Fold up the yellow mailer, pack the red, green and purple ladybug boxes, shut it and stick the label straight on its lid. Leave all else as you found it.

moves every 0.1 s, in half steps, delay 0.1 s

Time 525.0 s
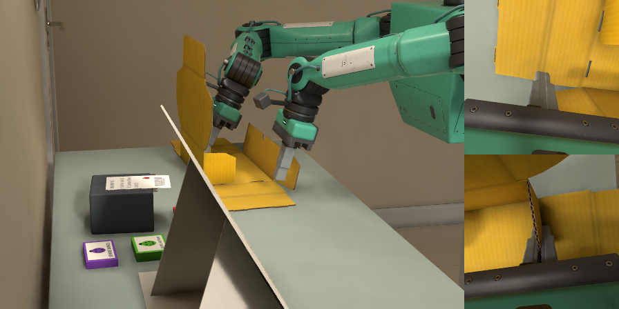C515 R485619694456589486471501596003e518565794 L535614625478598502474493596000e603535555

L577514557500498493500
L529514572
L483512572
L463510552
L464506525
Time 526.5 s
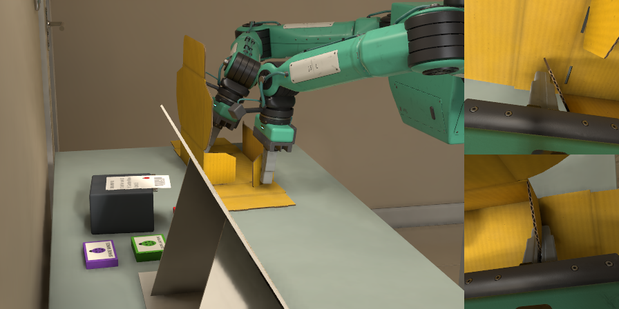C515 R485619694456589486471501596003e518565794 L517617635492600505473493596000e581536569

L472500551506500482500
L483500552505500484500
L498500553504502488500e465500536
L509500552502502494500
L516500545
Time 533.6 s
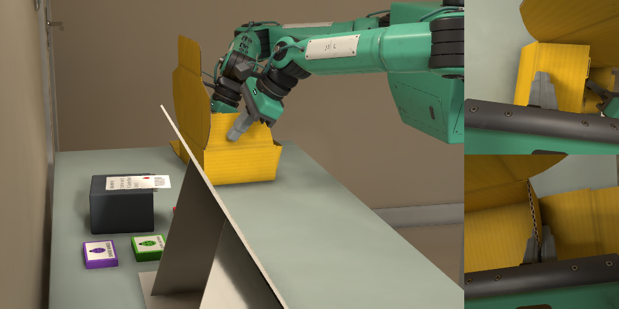C515 R484619694459590486472502596003e518565794 L502595641444580522476458588000e593536559

L499500504
hold
hold
hold
L502498501500500500500
hold
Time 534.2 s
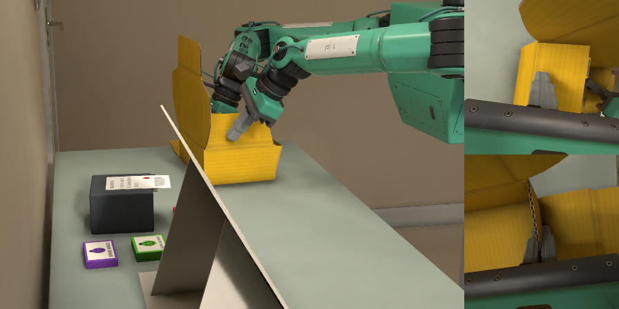C515 R484619694459590486472502596003e518565794 L502595641444580522476458588000e593536559

hold
hold
L500500503500500500540
L500500503500500500540
L499500504502500501540
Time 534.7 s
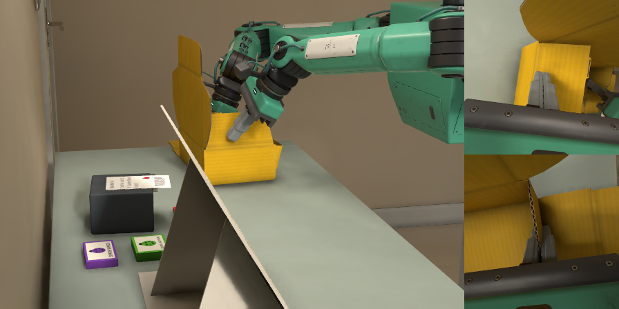C515 R484619694459590486472502596003e518565794 L502595641444580522476459588033e593536560

L499498504502500501522
hold
hold
L501506498
L503520492502502501500
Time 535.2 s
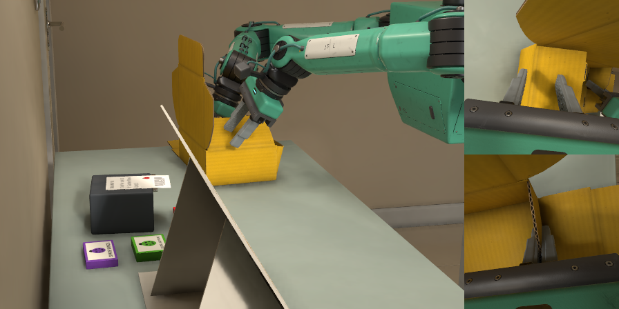C515 R484619694459590487472501596003e517565794 L501596641443579523476458588044e593537559

L502532491
L499534504
L496534515494500498500
L498542513482500494500
L498550509472500491500e448488539
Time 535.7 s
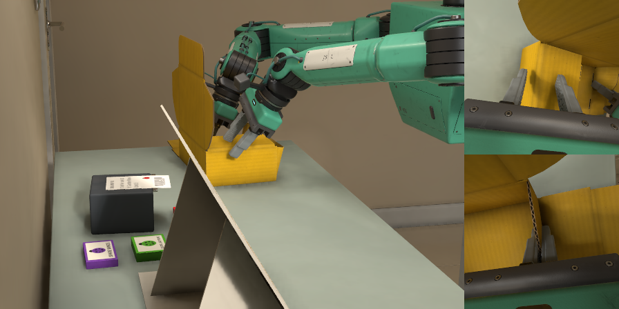C515 R484619694459590487472501596003e517565794 L501603642444581518476464590046e590539561

L501558506462500487500
L504564495458498486500
L507574488460498483500
L507582480463498482500
L509584474469498482500
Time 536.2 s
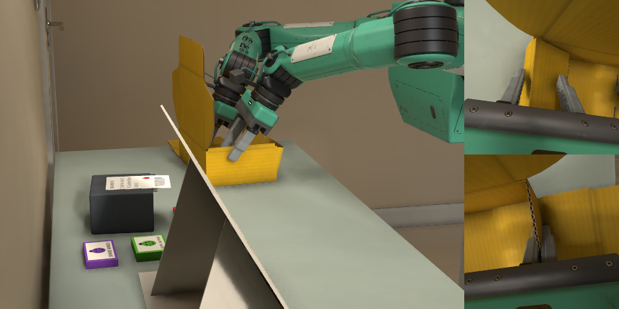C515 R484619694459590487471501596003e517565793 L500606644446584498476486596048e579534571

R498502496500500500500 L498502496501500498500e500502500
L498500496504500501509e502504497
Le491498508
hold
hold
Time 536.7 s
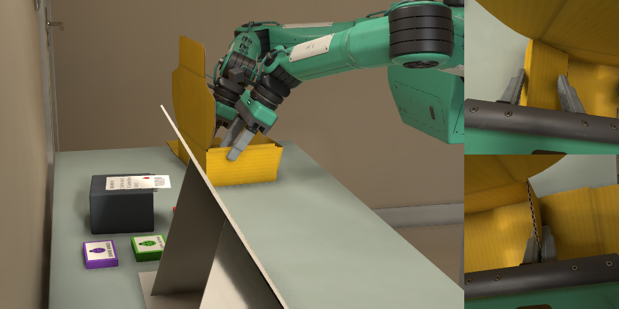C515 R484619693458590487471501596003e517565793 L499605644445584499476486596049e580533571

hold
L510502483518500496500
L516496472538500496500
L516486472549500502500
L509478484548500509510
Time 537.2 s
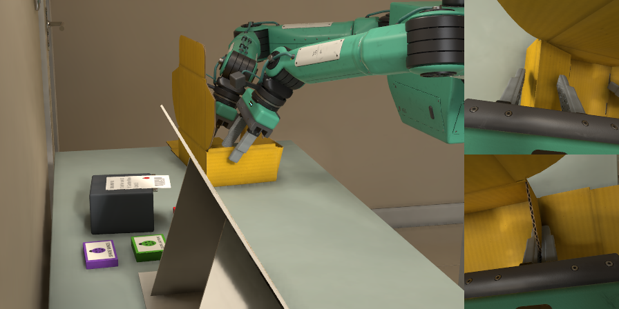C515 R484619693459590486471501596003e517565794 L501603641446582518476465590048e590539561

L505482494531500508500
L501492498510500503495
hold
L500502503
L501508506491500498500e484486511
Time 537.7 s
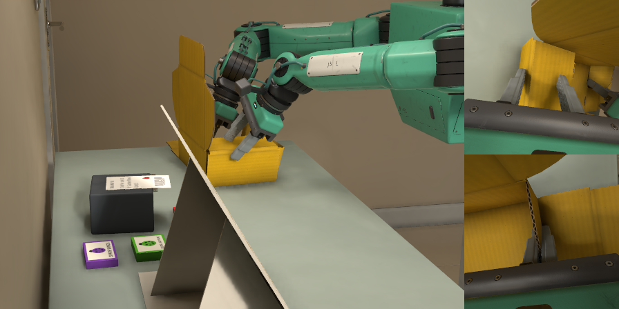C515 R484619693459590487471501596003e517565794 L502601640443577529477452584048e595543557

L500518510481500496500e464484525
L500532510473500492500e452488534
L502550504468500489500e450488537
L505564496462500487500
L507578488456498482500
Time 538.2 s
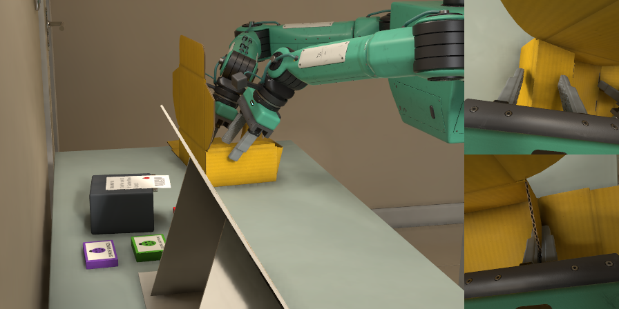C515 R484619694459590486471501596003e517565793 L501602643444582510477473593053e586537564

L506594485456498479500
R497504498500500500500 L497504498503500500500e501502498
L495504496510500500510
R500502497 L496506495498502496504
hold
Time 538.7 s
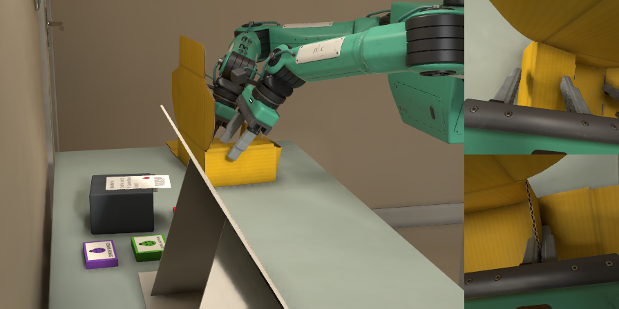C515 R483619693459590486471501596003e517565794 L499602643444582509476474593061e584536566

hold
hold
hold
hold
R502506501 L508488493
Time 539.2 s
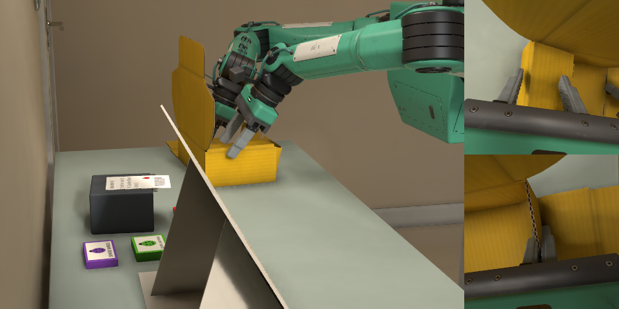C515 R483619693459590486470501596003e517565793 L499602643444583508476475594054e584535566

R502510501 L508470486
L508450479
R500510503 L513438480500500497500
L533430490496500482500
L555432506492500461500e500446520
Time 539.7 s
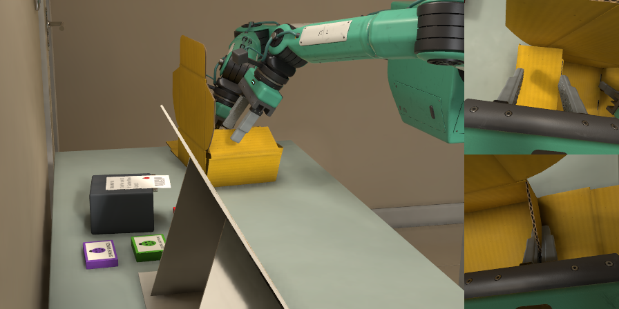C515 R484619693458590486471501596003e517565794 L504589639449586506475478594053e590529564

L570458527490502443500e473446542
L573490539491502436500e452464554
L559516542492502441500e444486555
L542528537492502454500
L523522522495502474500
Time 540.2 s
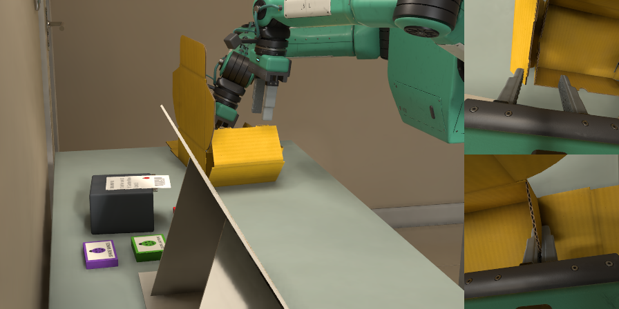C515 R483619693458590486471501596003e517565793 L520588648499600498471501596053e580521576

L508508509
hold
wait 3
L503500500
L501500498
hold
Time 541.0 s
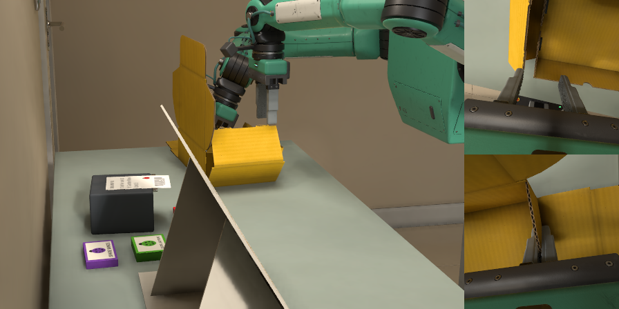C515 R483619693458590486470501596003e517565794 L521588648500600498471502596053e578521577

hold
hold
L497492508498498509463
L490490513497498520500
L474502508490498537500
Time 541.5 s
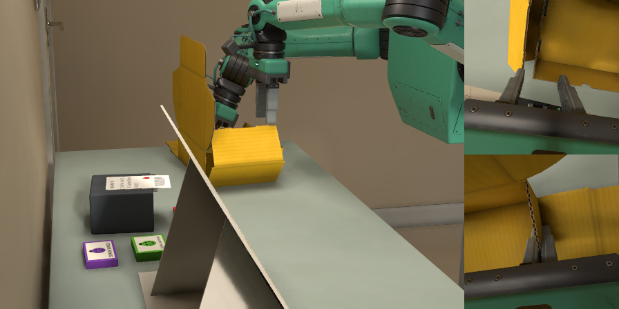C515 R483619693458590486470501596003e517565794 L519587649490599496470500595018e579520577

L455522496484498551500
L453536482482500557500e503496500
L460544470484502551500e503506492
L475544464490502537500
L489542464493500522500
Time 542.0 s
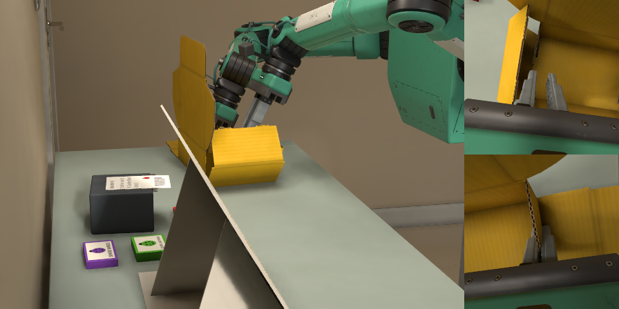C515 R483619693458590486470501596003e517565794 L509598643450585484470500595016e580521576

L497542478496500512500
L500546493
L500548500e485524504
L502550501e484524505
L500544500e485526504
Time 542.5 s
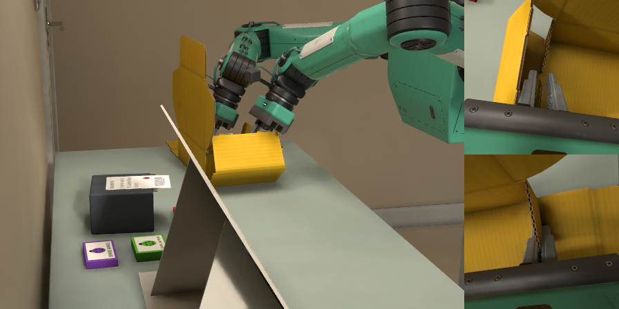C515 R483619693458590486470501596003e517565794 L509609641447583483470500595016e578527574

L501540498e486524505
L498532499
L496524499
L490516497
L485510496
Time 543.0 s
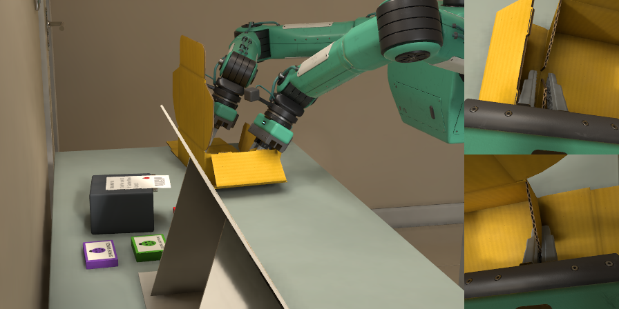C515 R483619693458590486471501596003e517565793 L508616641448584483470500595016e576532575

L484512495
L485514494
L488516496
L492518497
L497516498499500502500
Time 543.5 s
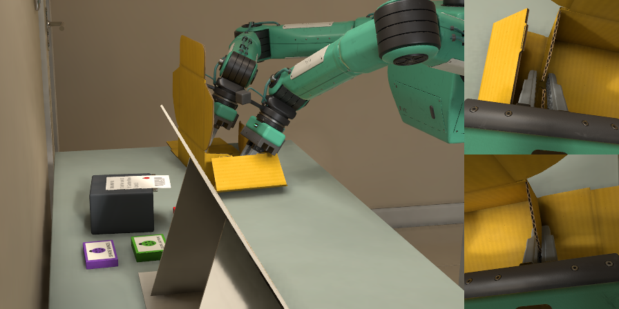C515 R483619693458590486471501596003e517565793 L504618640449584484470500595016e575533575

hold
L500512500
hold
hold
L500512500498500506484
hold
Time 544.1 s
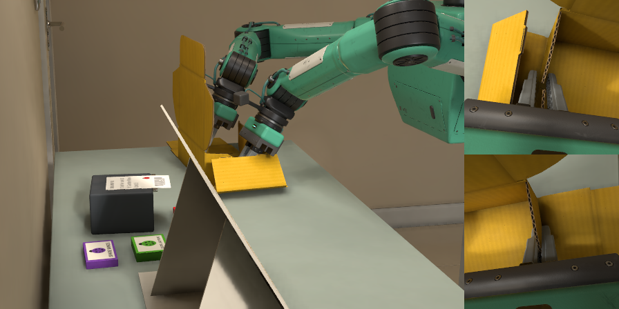C515 R483619693458590486471501596003e517565793 L504618639449585484470500595011e575533575

L501512498498500503500
hold
L501512498
hold
hold
hold
R500500500500500500500
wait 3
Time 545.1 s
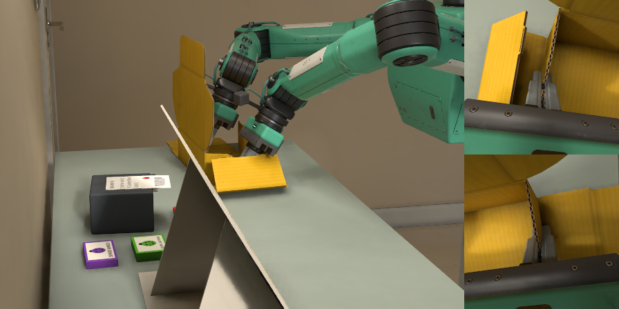C515 R483619693458590486471501596003e517565793 L504618640449585484470500596003e575533575

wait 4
R500498500500500500535
hold
hold
R503500500
R504496495498500503500
R508480483488500513500
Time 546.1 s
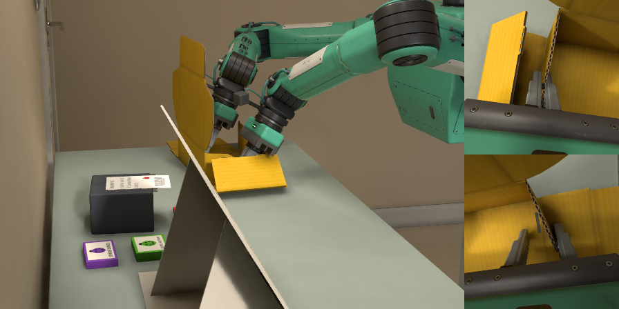C515 R483619693458590486471501596038e517565794 L504618640449585484470500596003e575533575

R510464470482500521500
R511466466490500507500
R508476459500500490500
R502482454504498481500
R496488455506498482500
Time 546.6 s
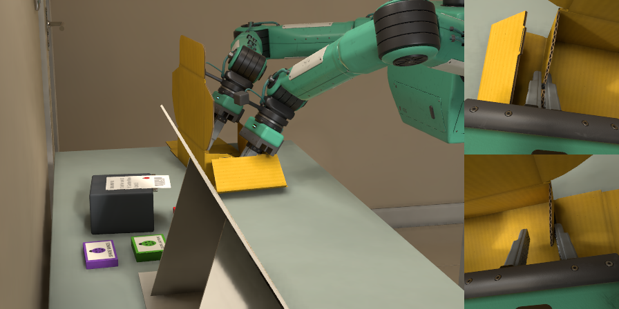C515 R486613685455587480471507595038e516564787 L504618640449585484470500595003e575533575

R489490462504500488500
R486494469502500494500e492488464
R486496479e495490476
R491498488e498500486
R496498495
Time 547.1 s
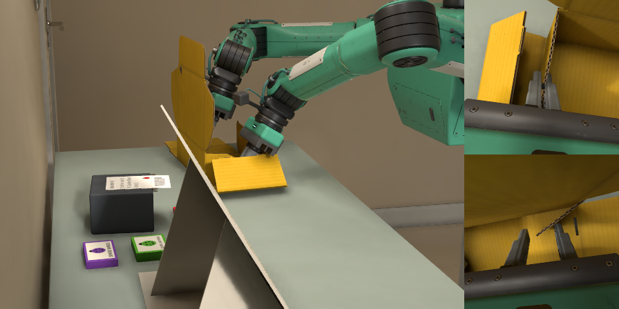C515 R482611676463591482471507595038e514562779 L504618640449585484470500595003e575533575

hold
hold
R506500502
R527498508501498496500
R551498516502498491500
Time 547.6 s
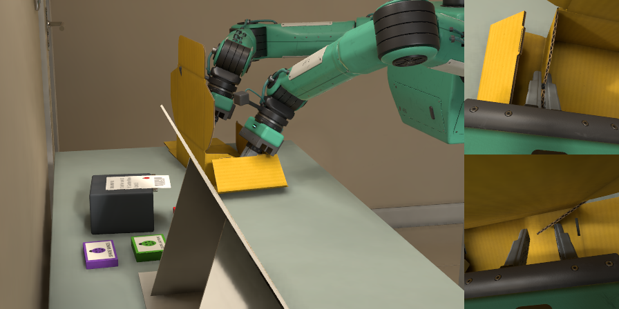C515 R486611677464592482470507595038e514562780 L504618640449585484470500595003e575533575

R568498526503500490500
R567500530503500490500
R542500521503500492500
hold
hold
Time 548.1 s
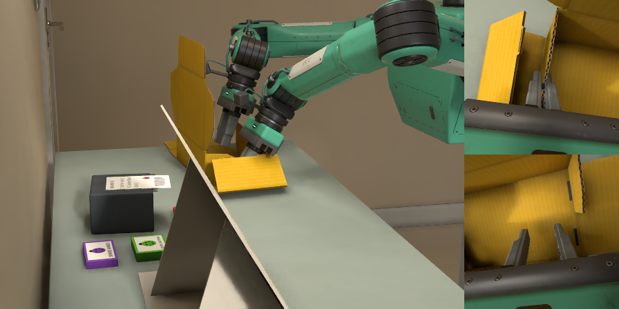C515 R497611682470594484471507595038e515563784 L504618640449585484470500595003e575533575

hold
hold
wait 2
R501498498
hold
hold
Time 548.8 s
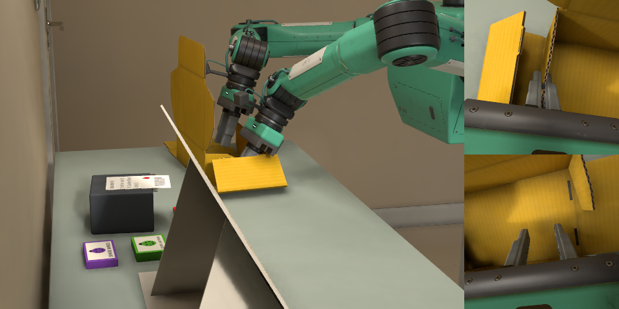C515 R497611682470594484471507595038e515563784 L504618640449585484470500595003e575533575

R502500504500500500463
R506500525501498496500
R511502548502498491500e510498543
R508502569503500490500e516492559
R502502581504500488500
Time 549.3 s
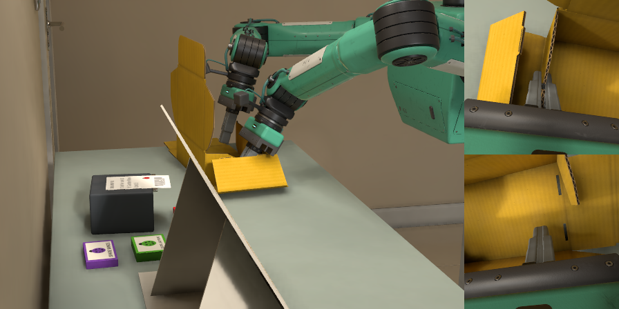C515 R498611691475596485470507595000e517562792 L504618640449585484470500595003e575533575

R492502584504498488500
R489504584504498488500
R497506595
R511508603501500496500
R545512594501500496500e551502586
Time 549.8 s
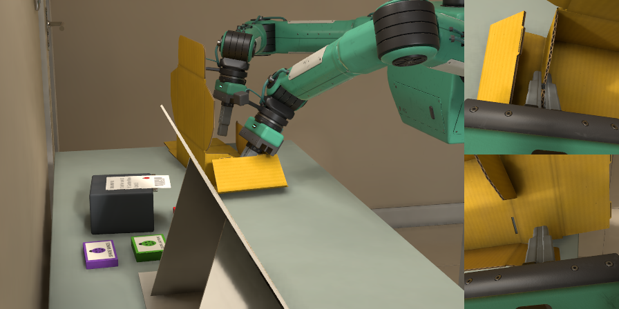C515 R497613716483598487470508595000e526563814 L504618640449585484470500595003e575533575

R579514571504500495500e546498572
R598514533e527500538
R595514496502500497500
R564514455
R527512430
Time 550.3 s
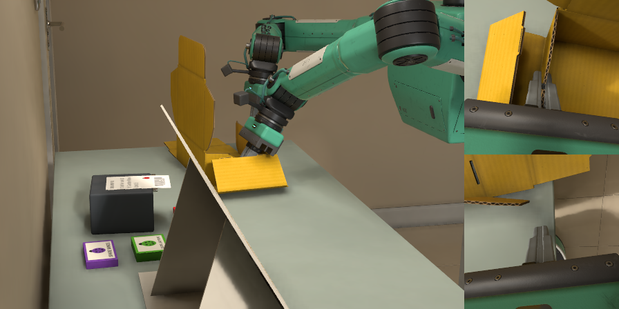C515 R519617720486598488470507595000e531564821 L504618640449585484470500595003e575533575

R499508434
R483504460
R464502491
R450500510
R444498511
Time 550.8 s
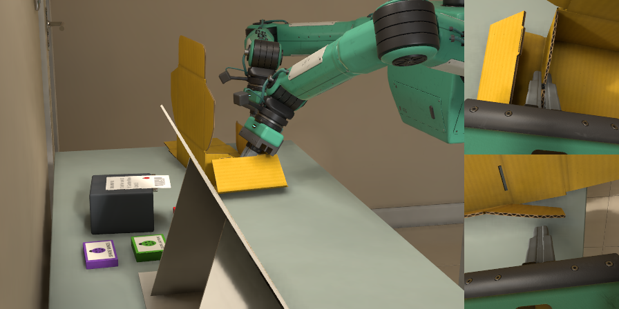C515 R512618714486598488470507595000e526566813 L504618640450585484470500595003e575533575

R447498500e496494495
R450500487500500497500
R452498477502500494500
R458498466504498488500
R465498456505498484500
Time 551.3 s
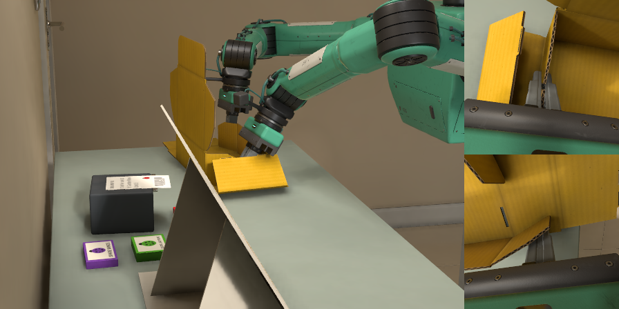C515 R498618710492599490470507595000e523565807 L504618639450585484469500595003e575533575

R480498447505500484500
R492498444505500484500
R505498444505498484500
R515500446505498484500
R528500453504500488500e487498450
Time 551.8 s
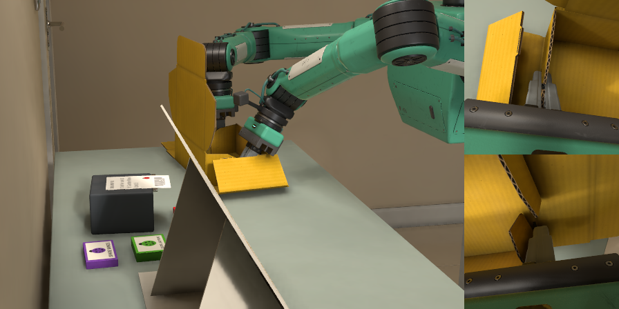C515 R497618694509599495470508595000e516566789 L504618639450585484469500595003e575533575

R537498460502500494500
R542498471
R542500481
R526500492
hold
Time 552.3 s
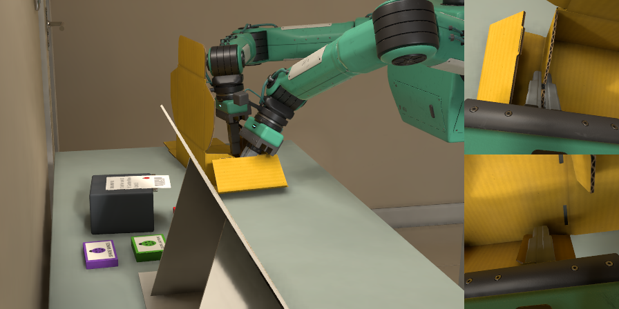C515 R506618689510599496470507595000e515566784 L504618640450585484470500595003e574533575

R503500500
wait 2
R484498505
R464498518
R450498547498500509500
R447494575494502518500
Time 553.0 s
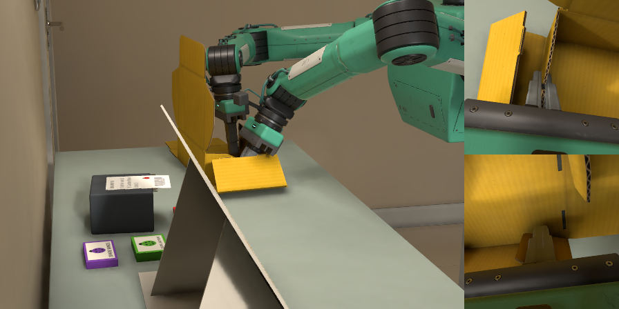C515 R499618693508600495470507595000e516566787 L504618640450585484470500595003e574533575

R452470594486504522500e533486607
R458446603480504523500e547478625
R453440607474506525500e560482627
R444450608470508527500
R437462608466510529500
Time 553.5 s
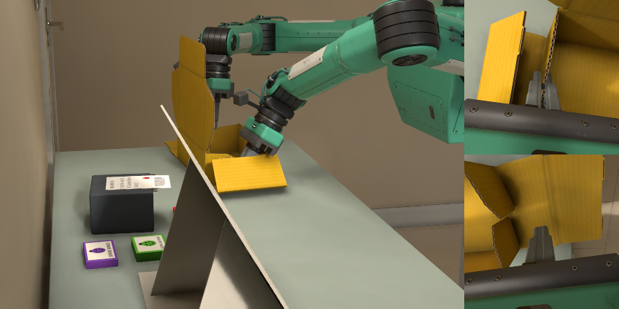C515 R487608718488597478472518594000e530562820 L504618640450585484470500595003e575533575

R434472605464510531500
R443486590470508527500
R455496566476506522500
R475500534486504512500
R492500511
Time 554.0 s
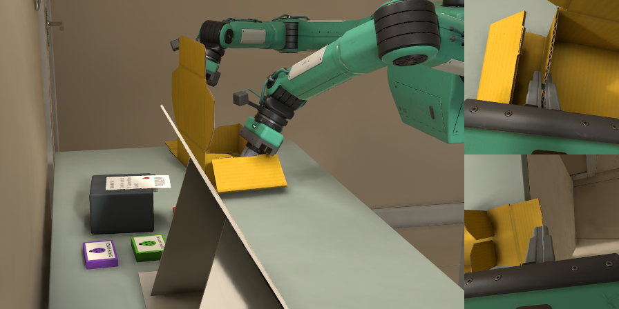C515 R472603741465582455472537589000e548565840 L504618640450585484470500595003e575533575

hold
hold
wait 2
R502498497
R504498495
hold
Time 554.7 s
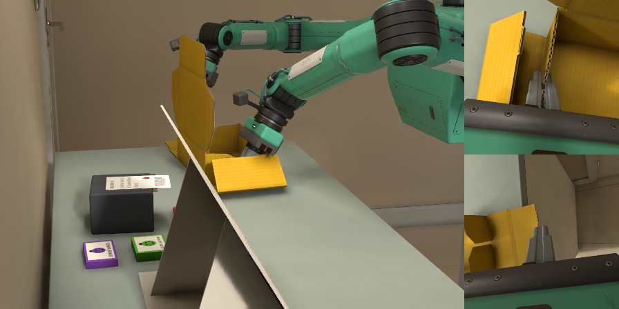C515 R472603741464581454472538588000e549565840 L504618640450585484470500595003e575533575

hold
hold
R494500495499500502500 L502510497506500509500
R488504489 L501510496514500511500
R494534481 L501510496516498512500
R505564474502500501500e488514489 L501508496514498511500
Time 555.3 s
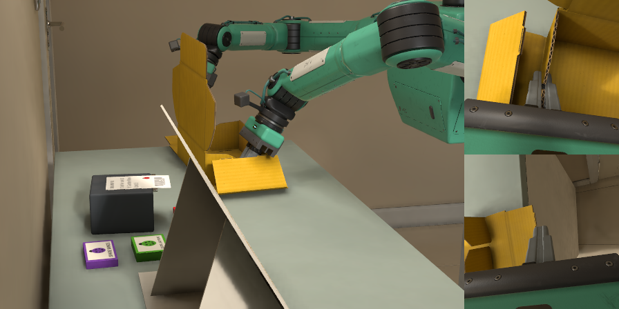C515 R470604740464581453472538588000e547567839 L504618640448585490470493595003e578536571

R510572470 L502510497508500509500
R510556470
R508534479
R507510488
R508492486
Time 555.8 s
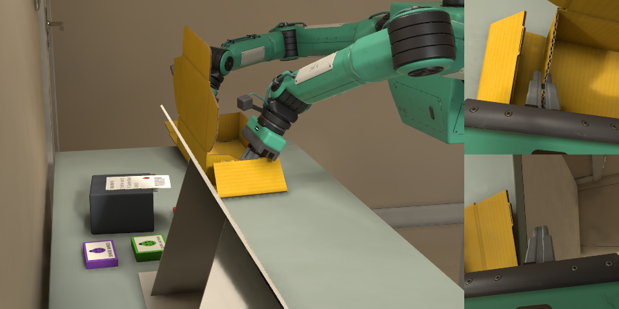C515 R472618733463581454472538588000e545570836 L504618639446584495470486594003e580537569

R508482479 L501510498
R509476472 L501510498494500505500
R510472470 L500510500489500504500
R513474462492500497500 L500510500488500503500
R514476455486500495500 L500510500489498502500
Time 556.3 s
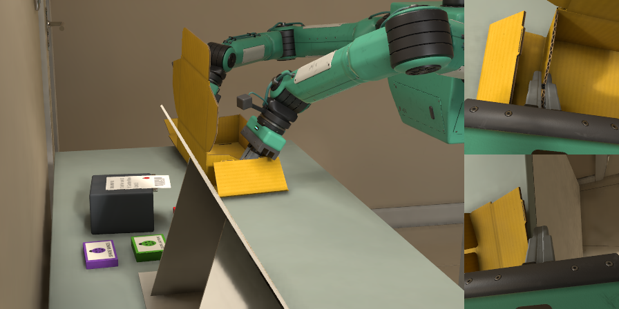C515 R475613726464580452472539588000e542570833 L504618639447585491470492595003e578536571

R515470454490500497500 L500512500489498502500
R516464455 L500512500489500502500
R516456452502500501500 L500512500492500501500e484500515
R514450451503500502500 L500512500492498501500e482498517
R516450449 Le486502512
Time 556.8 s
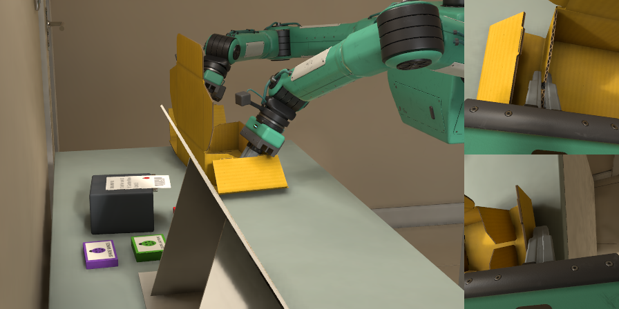C515 R478604715465579449472543586000e536568827 L504618639448584486470498595003e575534574

R518456446
R519468442
R518478439e468490456
R518490443
R517498448
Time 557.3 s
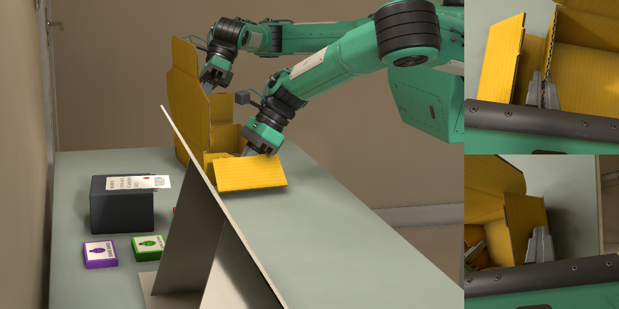C515 R483595700464579450472542586000e528565816 L504618640448584484470500595003e575534575

R514504455
R511506466
R506506479
hold
R500504500
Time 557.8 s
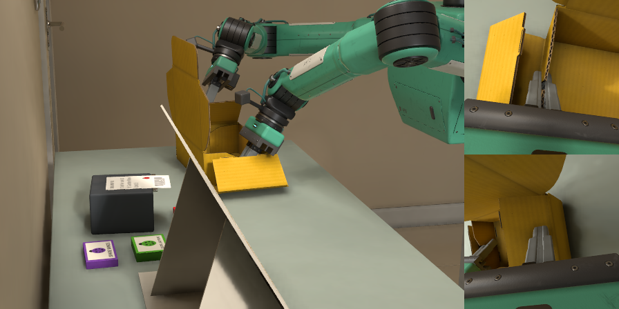C515 R486595692464579450472542586000e524566810 L504618640448584484470500595003e575534575

hold
R499504502501500498540
R500504500501500498540
R501500498500500500535
hold
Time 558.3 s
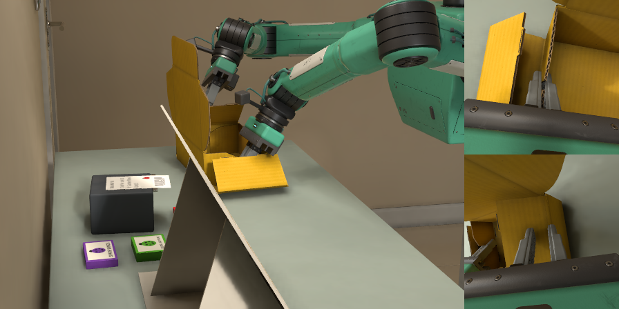C515 R485596692465579450473542586041e524566810 L504618640448584484470500595003e575534575

R502502501
R498516506
R497530510
R500536500
R504534488504500501500 L503514500499500502500
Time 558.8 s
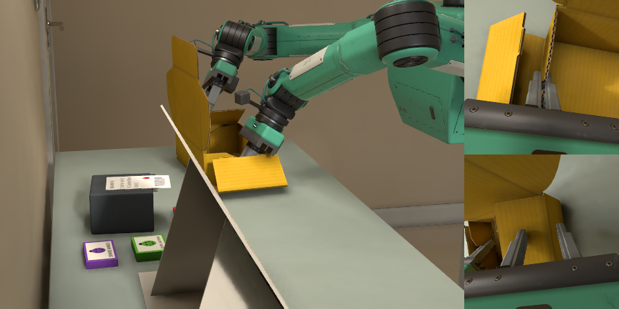C515 R485599693465579449472543586044e525568811 L504618640448584484470500595003e575534575

R504540485515500504500
R503544490527500508500e480496460
R502546497534500511500e478488453
R500546503539500512500e477488448
R498544506537500510500e478488449
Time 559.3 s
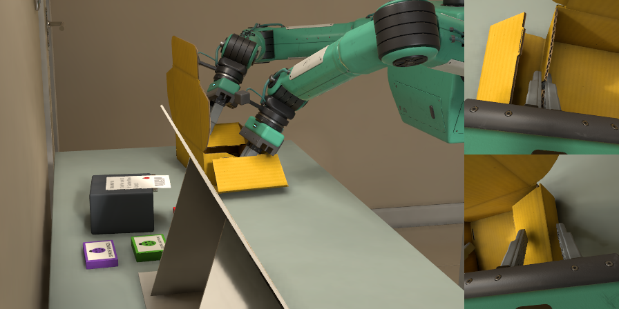C515 R486609691459585465470524592044e520567801 L504618639448584483470500595003e575533575

R497534508531500508500e484494458
R498522509522500507500e490498470
R498514509516502505500e493496480
R500508507
R499502504504500501500
